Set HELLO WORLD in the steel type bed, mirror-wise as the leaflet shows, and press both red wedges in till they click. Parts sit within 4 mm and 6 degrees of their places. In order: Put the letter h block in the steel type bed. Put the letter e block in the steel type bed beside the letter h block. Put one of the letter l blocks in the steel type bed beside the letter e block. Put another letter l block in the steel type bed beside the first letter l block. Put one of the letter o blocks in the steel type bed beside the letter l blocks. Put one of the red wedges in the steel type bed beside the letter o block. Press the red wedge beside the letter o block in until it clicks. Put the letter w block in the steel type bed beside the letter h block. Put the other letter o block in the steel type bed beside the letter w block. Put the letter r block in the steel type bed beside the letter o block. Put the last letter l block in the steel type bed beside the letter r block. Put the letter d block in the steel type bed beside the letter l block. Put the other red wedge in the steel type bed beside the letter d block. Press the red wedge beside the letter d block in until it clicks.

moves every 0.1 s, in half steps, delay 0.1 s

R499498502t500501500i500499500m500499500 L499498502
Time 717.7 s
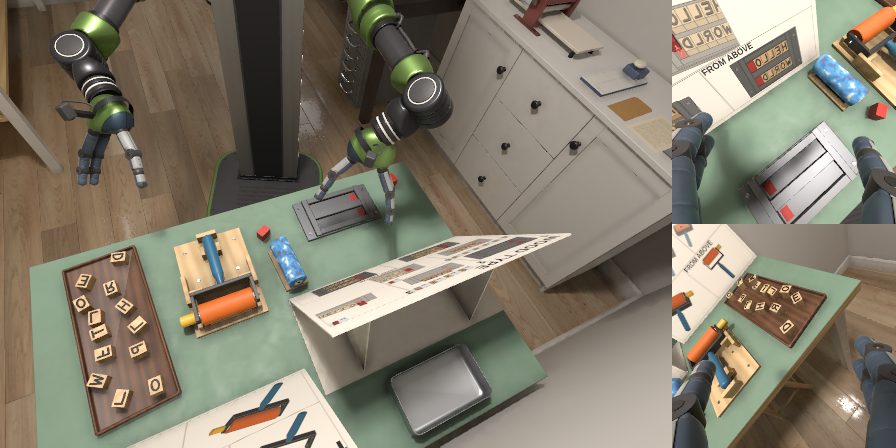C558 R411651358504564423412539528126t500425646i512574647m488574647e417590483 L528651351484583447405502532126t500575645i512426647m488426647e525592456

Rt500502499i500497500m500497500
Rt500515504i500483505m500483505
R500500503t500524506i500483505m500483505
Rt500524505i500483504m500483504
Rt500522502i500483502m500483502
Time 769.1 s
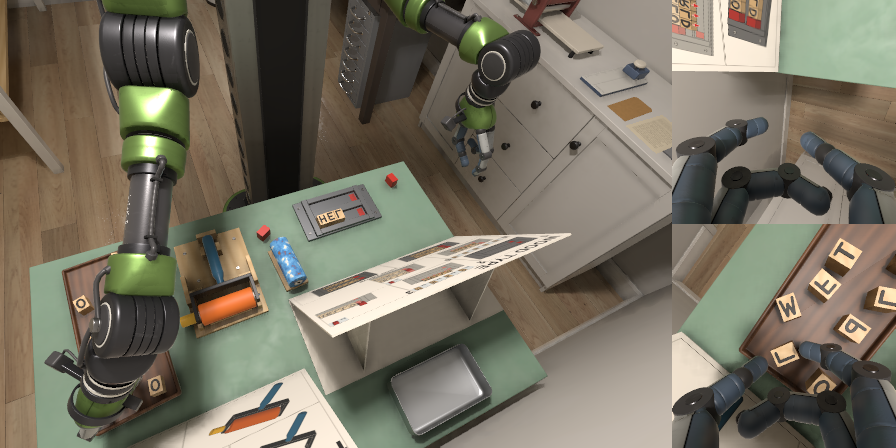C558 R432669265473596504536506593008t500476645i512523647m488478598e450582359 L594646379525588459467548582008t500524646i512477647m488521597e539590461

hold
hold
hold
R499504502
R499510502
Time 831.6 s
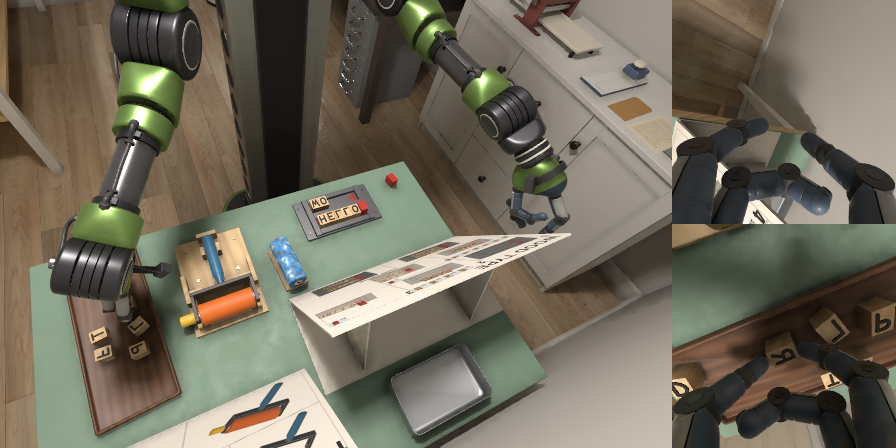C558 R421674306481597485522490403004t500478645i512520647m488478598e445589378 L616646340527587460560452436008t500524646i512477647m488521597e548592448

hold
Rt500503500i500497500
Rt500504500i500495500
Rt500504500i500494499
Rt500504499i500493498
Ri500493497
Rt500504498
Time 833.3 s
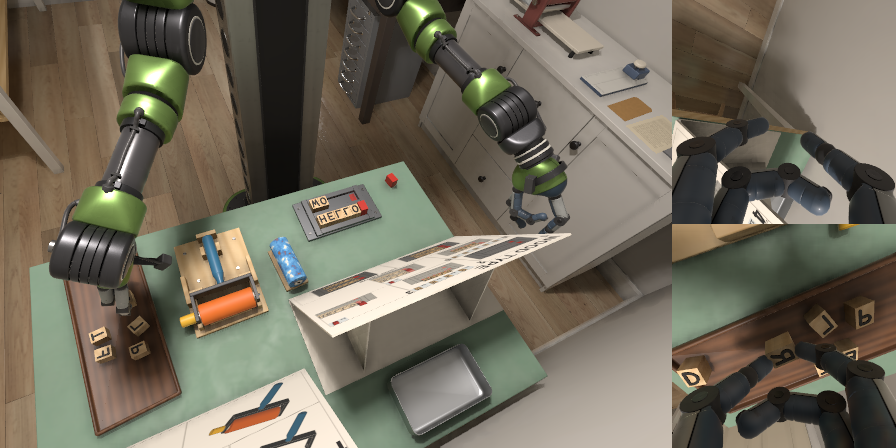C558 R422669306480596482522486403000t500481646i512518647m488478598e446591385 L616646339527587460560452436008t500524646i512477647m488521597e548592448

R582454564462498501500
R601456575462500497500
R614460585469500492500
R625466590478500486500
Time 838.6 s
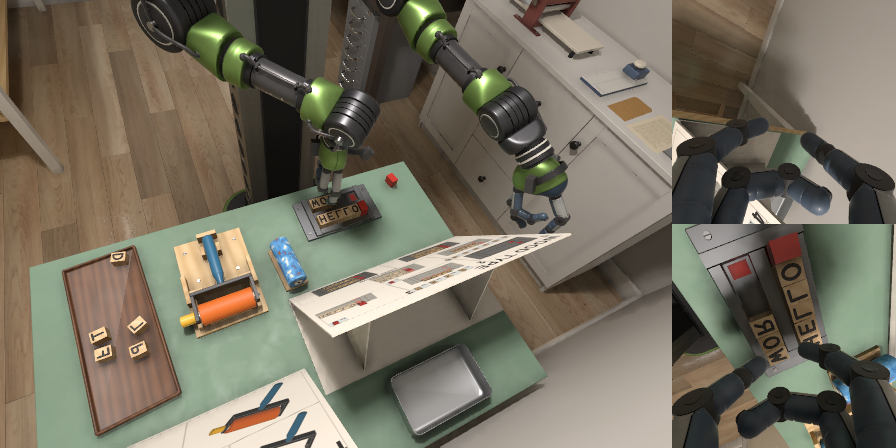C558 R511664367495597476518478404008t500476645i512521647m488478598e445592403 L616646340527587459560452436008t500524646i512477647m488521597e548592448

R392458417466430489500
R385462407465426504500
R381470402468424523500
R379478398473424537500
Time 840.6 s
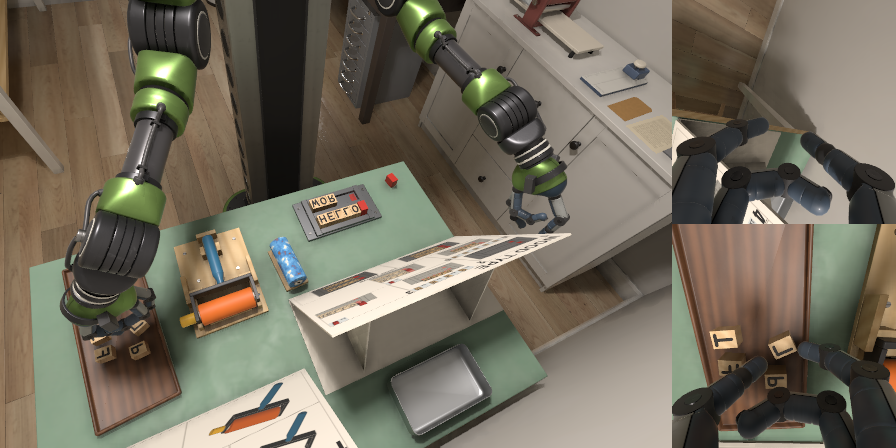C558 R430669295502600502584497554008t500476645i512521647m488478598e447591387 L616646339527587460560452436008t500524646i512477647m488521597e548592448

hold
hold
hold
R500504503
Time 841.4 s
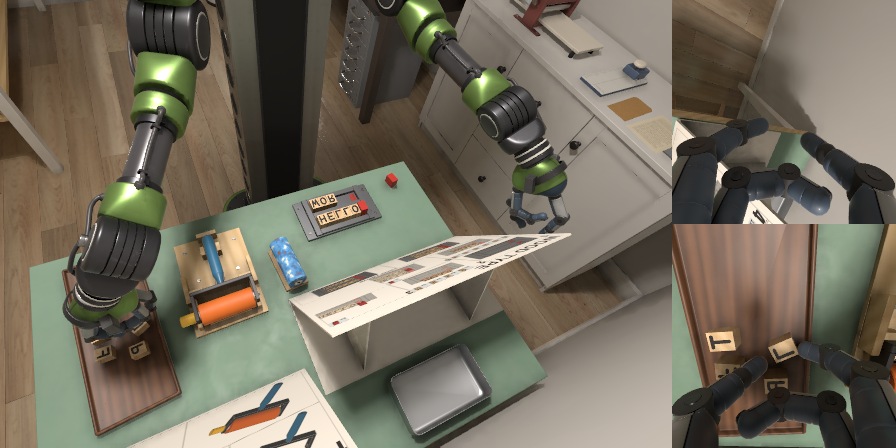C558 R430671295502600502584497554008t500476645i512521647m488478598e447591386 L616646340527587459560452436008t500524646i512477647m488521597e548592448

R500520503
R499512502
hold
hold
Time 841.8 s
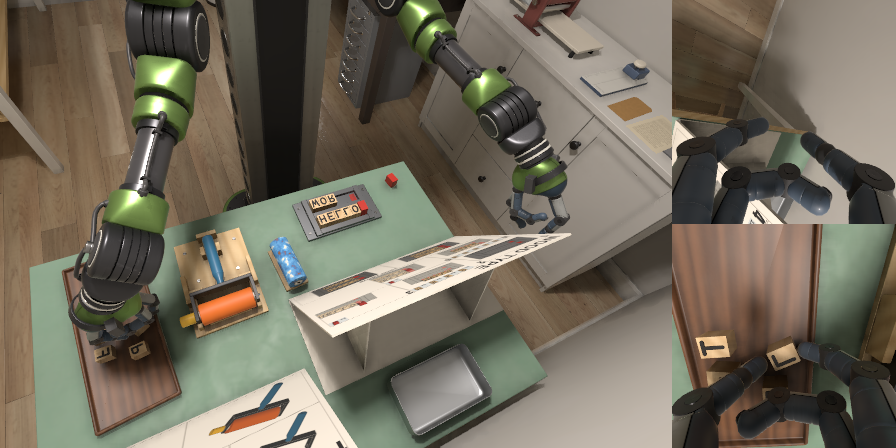C558 R430674295502600502584497554008t500476645i512521647m488478598e447591385 L616646339527587460560452436008t500524646i512477647m488521597e548592448

hold
Rt500505500i500496500
hold
Ri500497500
Rt500503500
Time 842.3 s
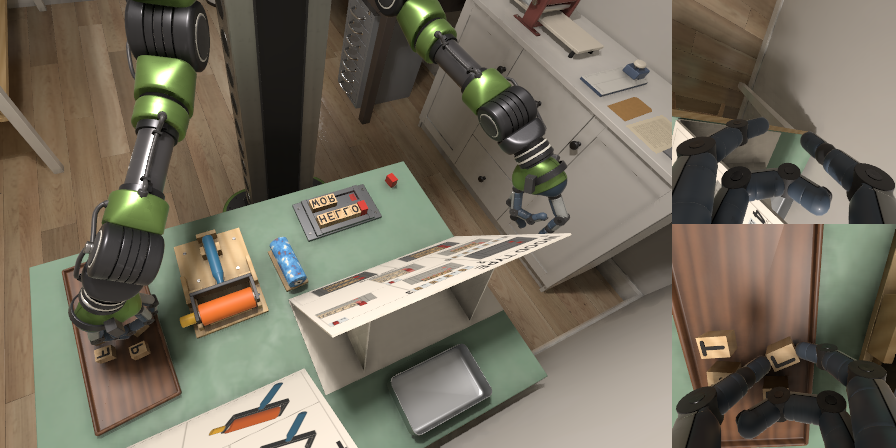C558 R430675295502600502584497554003t500479645i512519647m488478598e447591385 L616646340527587460560452436008t500524646i512477647m488521597e548592448

Rt500504500i500498500
Rt500505500i500496499
Ri500495499
Rt500504499i500494498
Ri500492497
Rt500503498i500491497
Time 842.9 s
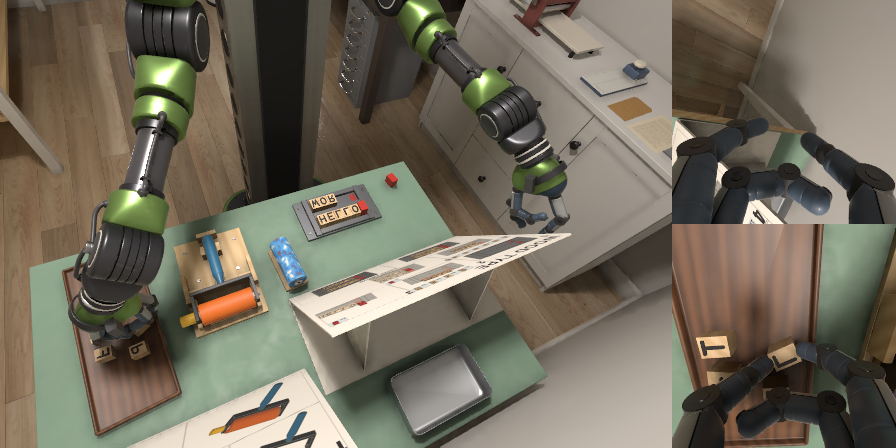C558 R430674294502600502584497554000t500482646i512519647m488478598e447591385 L616646340527587460560452436008t500524646i512477647m488521597e548592448

hold
hold
hold
R500492503
R500482503
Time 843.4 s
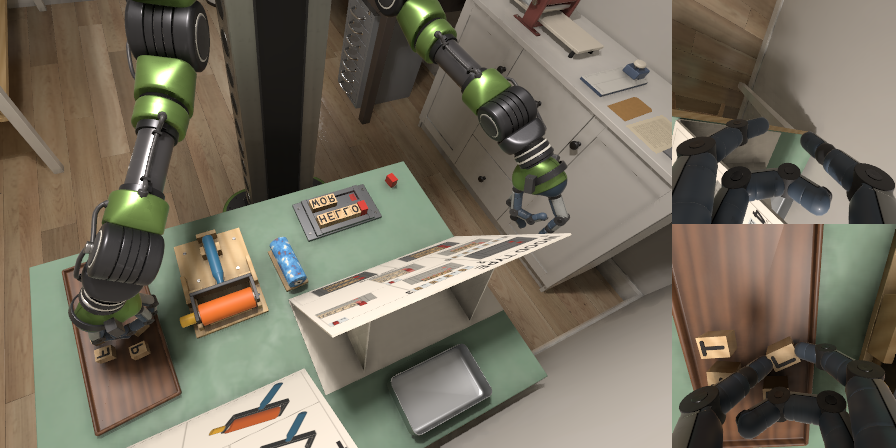C558 R430675295502600502584497554000t500481645i512518647m488478598e447591385 L616646340527587460560452436008t500524646i512477647m488521597e548592448

R505468506497504500500
R512454511493508500500
R527442527486518499500
R545434543474528498500
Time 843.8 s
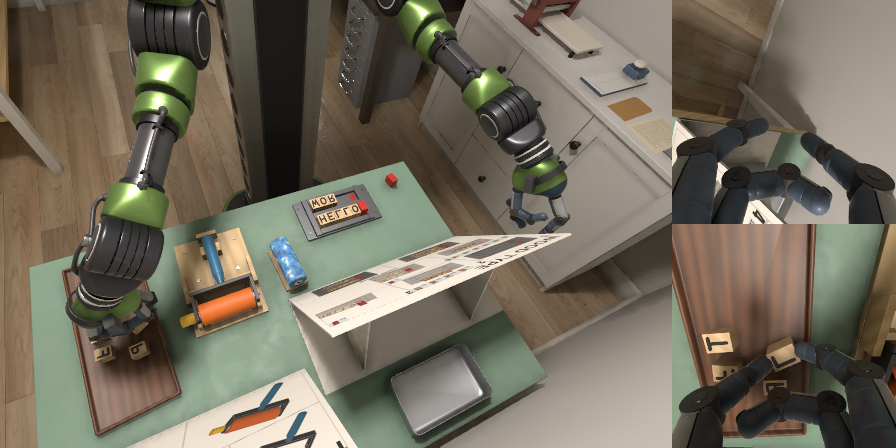C558 R431670295502600501585498553000t500481645i512518647m488478598e447591387 L616646339527587460560452436008t500524646i512477647m488521597e548592448

R568436566465542494500
R588440583457554488500
R603448596454562478500
R611458602457568468500
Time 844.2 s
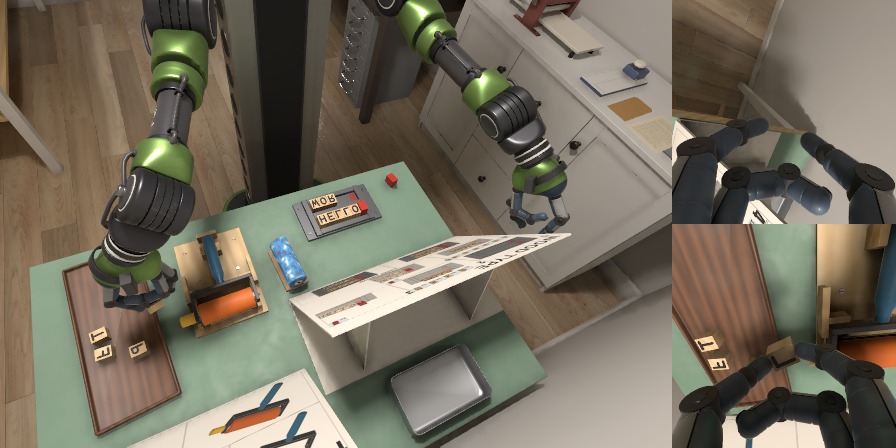C558 R441660304503598483594503534000t500481645i512518647m488478598e448592404 L616646340527587460560452436008t500524646i512477647m488521597e548592448

R613472606468568459500
R616484606481568451500
R616496606498568449500
R619502605511568446500
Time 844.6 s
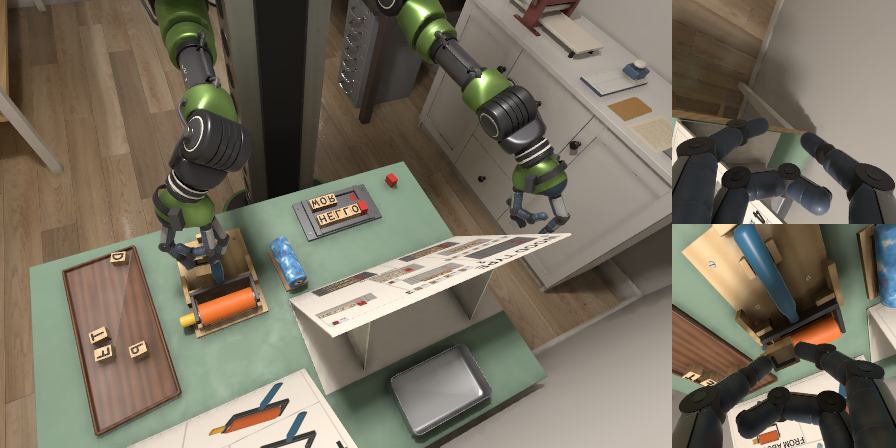C558 R460654320511591459599487496000t500481645i512518647m488478598e440589422 L616646340527587459560452436008t500524646i512477647m488521597e548592447

R620506607522566444500
R620506607527564443500
R622508608535564449500
R622508608539566457500
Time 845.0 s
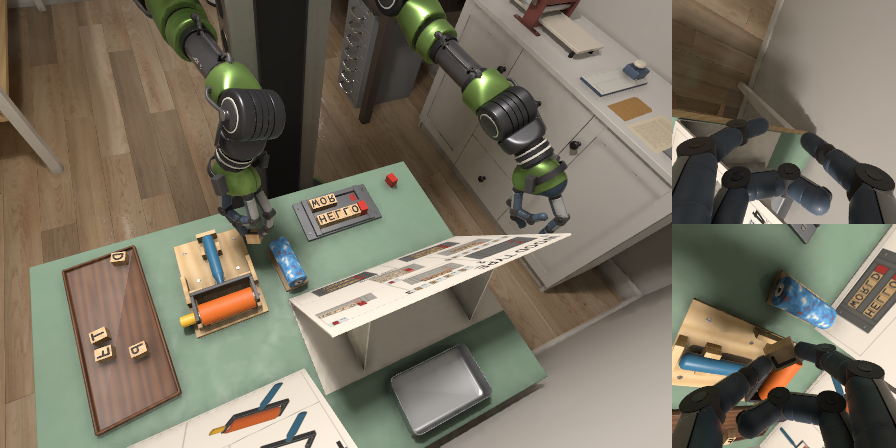C558 R480654337522589459582460458000t500481645i512518647m488478598e433588423 L616646339527587460560452436008t500524646i512477647m488521597e548592447

R626514606545568469500
R624522605550568480500
R625530603552570497500
R622536601550570510500
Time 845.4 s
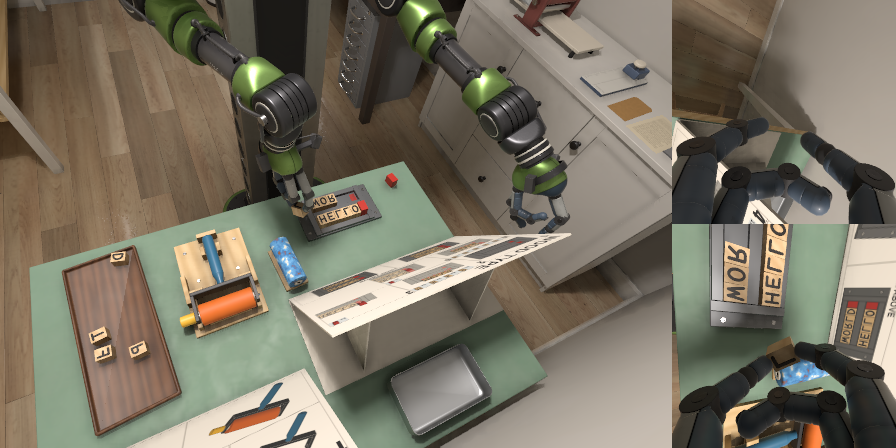C558 R498656353527591468554458427000t500481645i512518647m488478598e432589416 L616646340527587459560452436008t500524646i512477647m488521597e548592447

R608540590543562519500
R587544574533554522500
R555544551524538518500
R529542531514524511500
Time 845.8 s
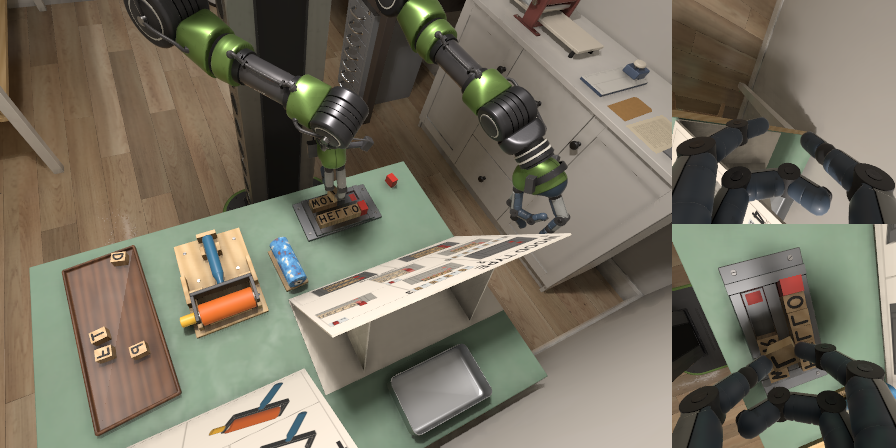C558 R519663370510598486519484403000t500481645i512518647m488478598e443592404 L616646339527587460560452436008t500524646i512477647m488521597e548592447

R509534514508512506500
R499524504
R497512500
R497506500501500498500
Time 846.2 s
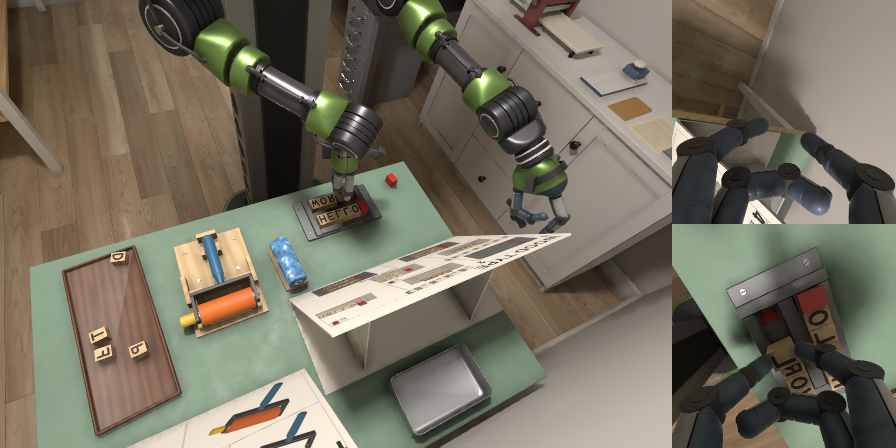C558 R522670374503600491509491401000t500481645i512518647m488478598e448592401 L616646340527587459560452436008t500524646i512477647m488521597e548592448

hold
hold
hold
hold
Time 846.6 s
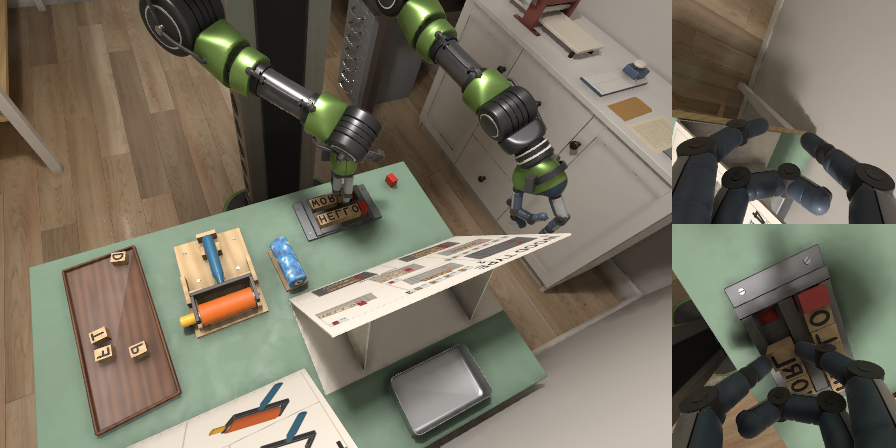C558 R522670374503600492508492401000t500481645i512518647m488478598e448592401 L616646340527587459560452436008t500524646i512477647m488521597e548592448

R497502500500502500500
R497504500501504498500
R497508500501506498500
R497510500
R496510499
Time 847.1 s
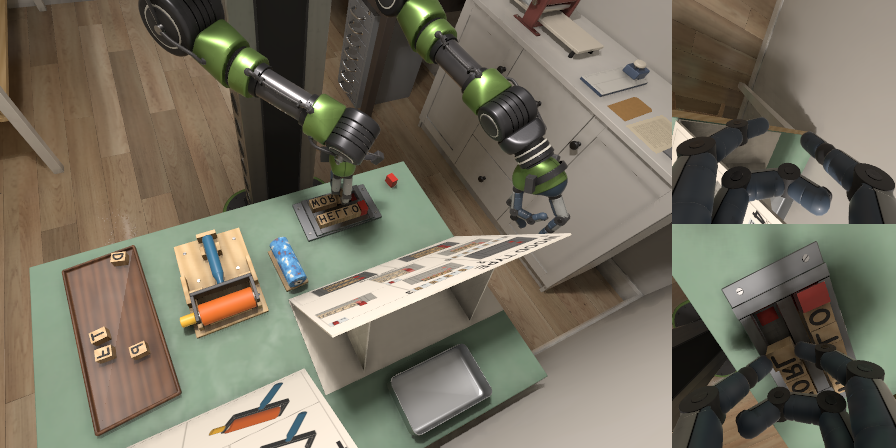C558 R522671374504600492506492401000t500481645i512518647m488478598e448592401 L616646340527587459560452436008t500524646i512477647m488521597e548592448

R496508499
hold
hold
hold
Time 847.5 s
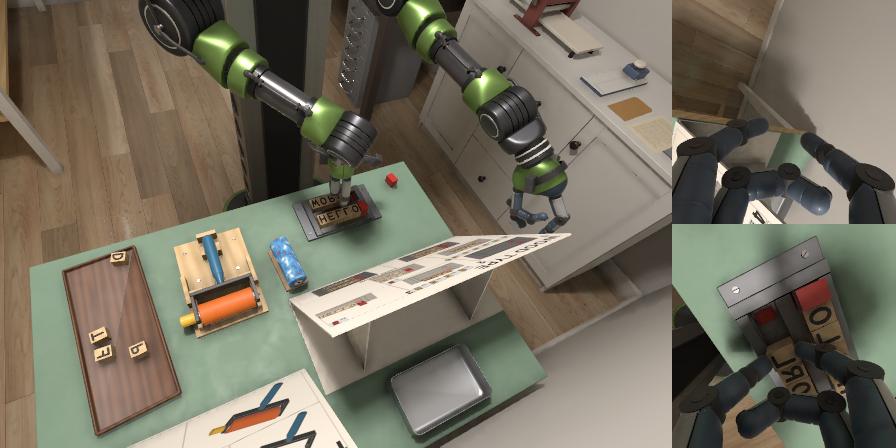C558 R522673374504600492506492400000t500481645i512518647m488478598e448592401 L616646340527587459560452436008t500524646i512477647m488521597e548592447

Rt500495500i500502500
Rt500490500i500503500
Rt500488499i500505500
Rt500494500i500503500
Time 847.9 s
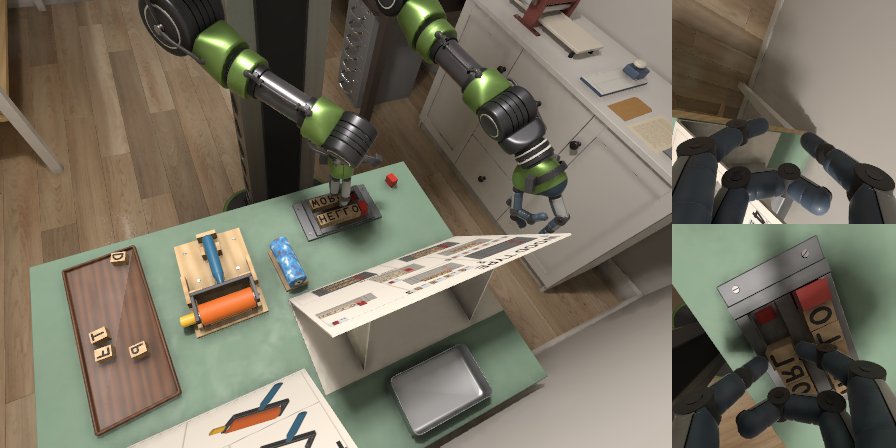C558 R522673374504600492506492400008t500474645i512520647m488478598e448592401 L616646340527587459560452436008t500524646i512477647m488521597e548592447

Rt500502500i500501500
Rt500505501i500499500
Rt500505500
hold
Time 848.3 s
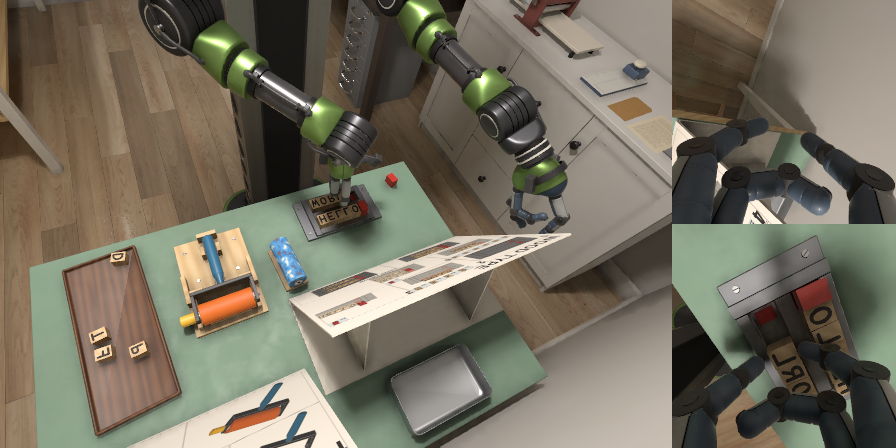C558 R521673374504600492506492400009t500474646i512521647m488478598e448592401 L616646340527587459560452436008t500524646i512477647m488521597e548592447

hold
R497494500t500501500
R497484500
R496468492498506499500
R493454480497512498500
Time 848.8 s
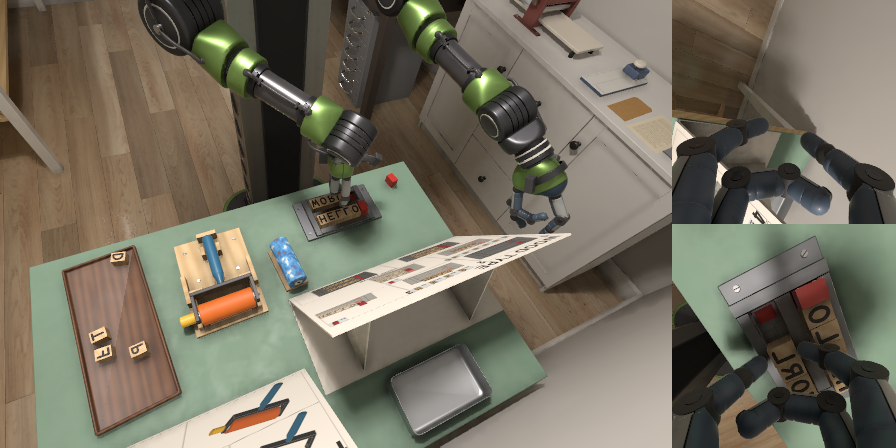C558 R521672374504600492506492400007t500476645i512521647m488478598e448592401 L616646340527587459560452436008t500524646i512477647m488521597e548592447

R482444454495526496500
R472440430494538495500
R457444403489552494500
R442450387488558493500
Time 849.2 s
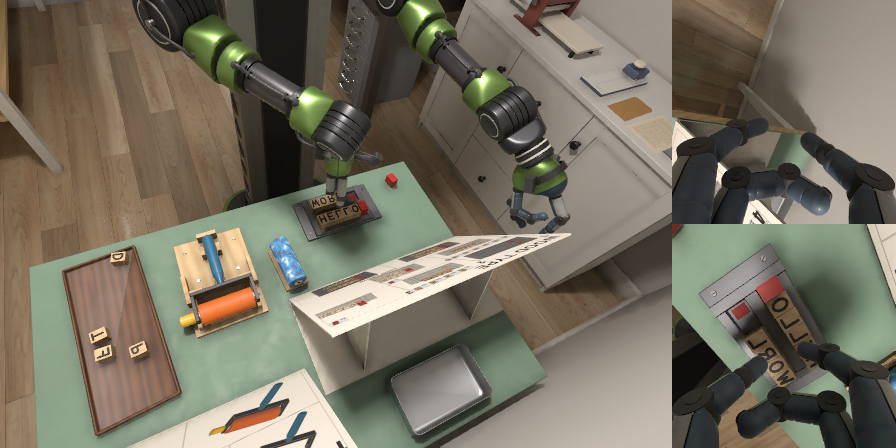C558 R519662365505599489490490401007t500476645i512521647m488478598e445592403 L616646340527587459560452436008t500524646i512477647m488521597e548592448

R421460384487560490500
R404470391487558490500
R386480405487554490500
R372490417489550492500
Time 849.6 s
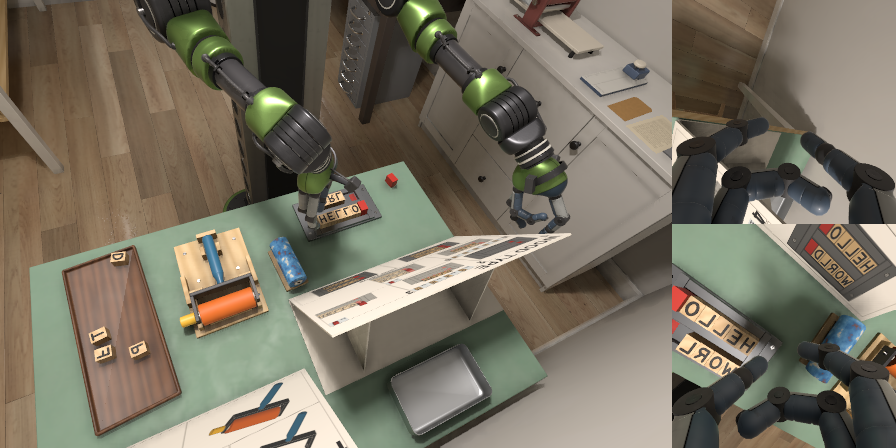C558 R508656348505598482460486409007t500476645i512521647m488478598e443592408 L616646340527587459560452436008t500524646i512477647m488521597e548592447

R364496429490548490500
R359500438490546490500
R361500446490544490500
R361500449490544490500
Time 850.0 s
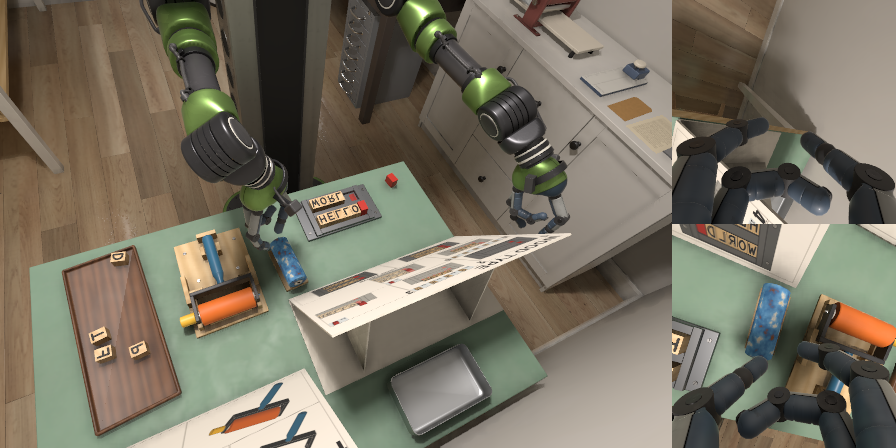C558 R483655333506597475433485427007t500476645i512521647m488478598e443591415 L616646340527587459560452436008t500524646i512477647m488521597e548592448

R361500452490542490500
R359502455491542488500
R359504462491544488500
R357506468492544487500
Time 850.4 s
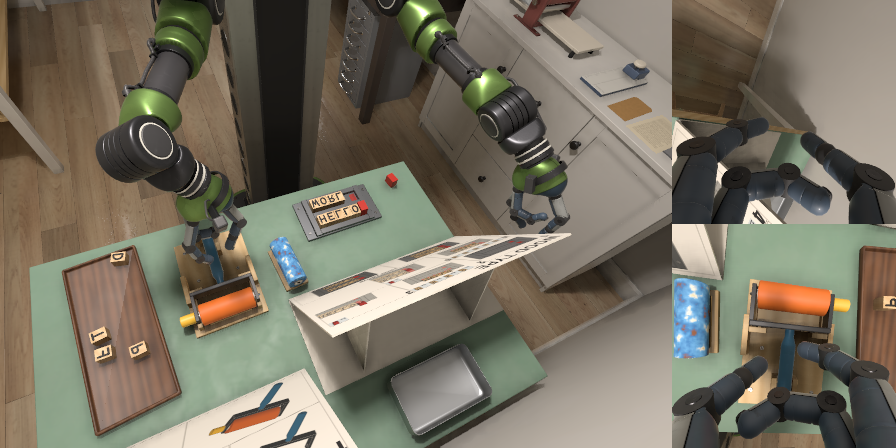C558 R461655325506595469416488446007t500476645i512521647m488478598e448590418 L616646340527587459560452436008t500524646i512477647m488521597e548592447

R357510481492546487500
R358516497492548484500
R365526517492550481500
R372534532492550481500
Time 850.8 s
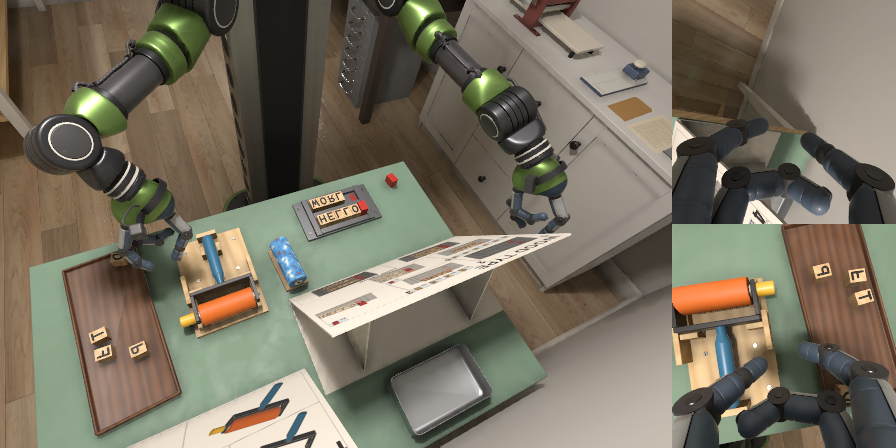C558 R440656321506593465406494467007t500476645i512521647m488478598e453591414 L616646340527587459560452436008t500524646i512477647m488521597e548592447

R385540544493550480500
R397546548493548480500
R419546545493542482500
R440544537495532486500
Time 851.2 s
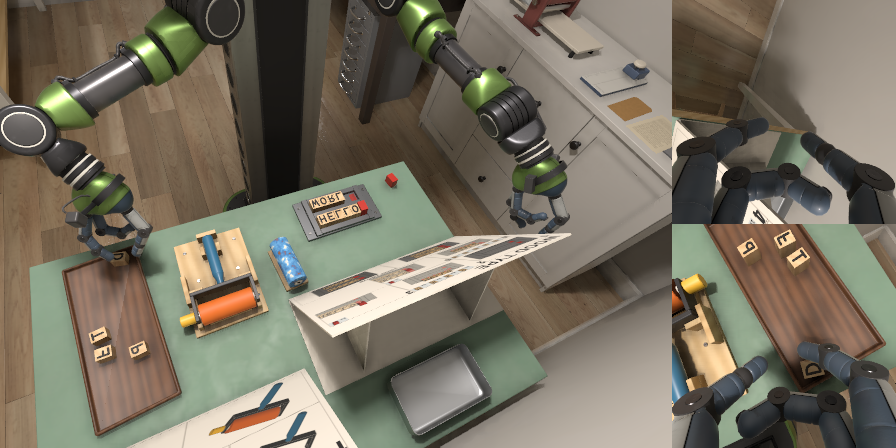C558 R418663328507590458400507499007t500476645i512521647m488478598e456591410 L616646340527587459560452436008t500524646i512477647m488521597e548592447

R465536524498520493500
R482526514500510497500
hold
hold
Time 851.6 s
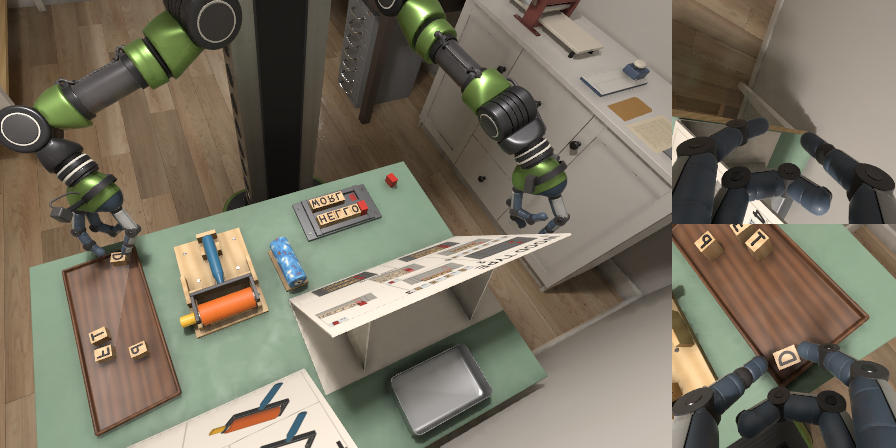C558 R412669331506589455401512510007t500476645i512521647m488478598e455592407 L616646340527587460560452436008t500524646i512477647m488521597e548592447

hold
hold
R499504502
R499512502
R499520502
